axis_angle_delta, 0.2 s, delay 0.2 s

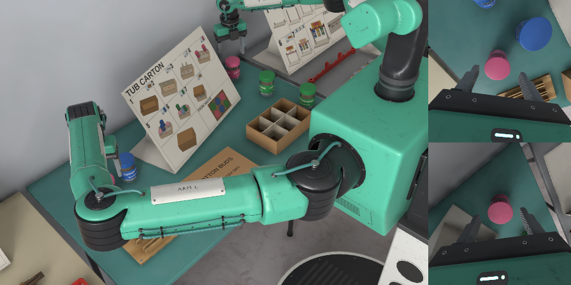R 784 -259 111, -1 0 -100, -40 -92 0, 78. L 636 420 109, 0 -1 -100, -63 -78 1, 78. Base. Camera -246 776 1028, 55 -48 -68, -71 -71 -7

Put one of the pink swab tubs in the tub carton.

right position: -0.6 0.1 -1.9; rotation: 0.66 -0.06 -0.75 0.7
left position: 0.0 0.0 0.0
base: 0.0 0.0 0.0
